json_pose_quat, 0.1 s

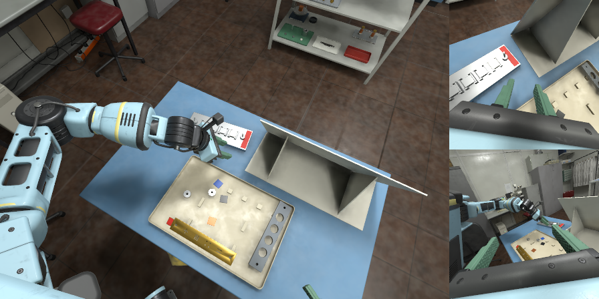R 422 -40 289, 2 100 -7, 100 -2 -4, 110. L 567 370 97, 59 -16 -79, -26 -97 0, 41. Base. Camera 364 67 783, 26 39 -88, 84 -54 1
{"right": {"position": [0.422, -0.040, 0.289], "rotation": [0.489, -0.532, -0.501, -0.476], "gripper": 0.110}, "left": {"position": [0.567, 0.370, 0.097], "rotation": [0.043, 0.939, -0.122, 0.318], "gripper": 0.041}, "base": [0.000, 0.000, 0.000]}

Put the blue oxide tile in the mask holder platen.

{"left": {"position": [0.553, 0.357, 0.096], "rotation": [0.018, 0.949, -0.046, 0.311]}}
